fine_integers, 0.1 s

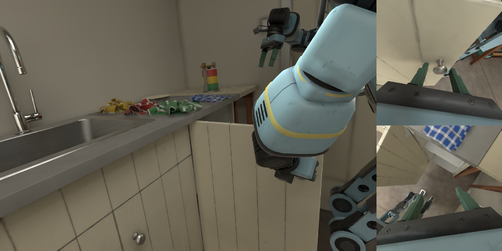R 400 -158 1053, 23 23 -95, 69 -73 -1, 80. L 207 292 762, -19 -74 -64, -97 25 -1, 52. Base. Camera 157 844 1064, 57 -78 -26, -82 -56 -12
40021,-15779,105286,-27628,-10966,-4553,7971,20737,29246,76155,14454,-18793,6851,5182,0,0,0

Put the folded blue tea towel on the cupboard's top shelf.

40006,-15756,105311,-27629,-10968,-4558,7971,21030,30835,77155,14456,-18792,6853,5182,-3,0,1
